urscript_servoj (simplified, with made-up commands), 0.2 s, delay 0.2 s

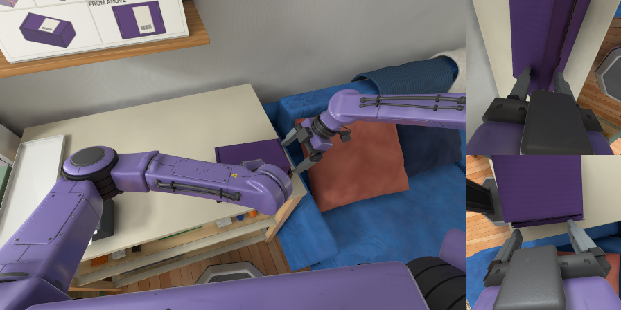R joints 128 55 28 108 -32 -54 -64, 459 -231 857, -4 43 -90, 99 12 1, 94. L joints 72 5 87 112 -94 -132 64, 394 -79 879, 58 4 -82, -81 -5 -58, 50. Torso joints 716. Base. Head -6 57. Camera 118 -7 1419, 54 -6 -84, -11 -99 0
right: servoj([2.2299, 0.9521, 0.4963, 1.8911, -0.5593, -0.9435, -1.1102])
right: rq_move(1)
left: servoj([1.2631, 0.0803, 1.5227, 1.9495, -1.6319, -2.2980, 1.1157])
left: rq_move(119)
set_torso([0.716])
set_base([0.000, 0.000, 0.0000])
set_head([-0.1053, 0.9958])

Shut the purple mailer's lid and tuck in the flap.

right: servoj([2.2134, 0.9350, 0.4995, 1.8753, -0.5462, -0.9540, -1.1055])
right: rq_move(0)
left: servoj([1.1990, 0.0820, 1.4779, 1.9172, -1.7461, -2.2321, 1.0750])
left: rq_move(120)
set_base([0.000, 0.000, -0.0001])
set_head([-0.1069, 0.9938])
